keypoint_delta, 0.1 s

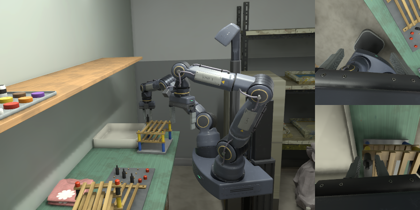R -97 616 2124, 0 100 0, 99 0 -13, 33. L 88 383 1213, 0 100 0, -62 0 79, 110. Base. Camera 793, -1 24 97, 100 4 0

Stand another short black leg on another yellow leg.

R499466494500500501500501501 L500500500501500500501501500 B500500500
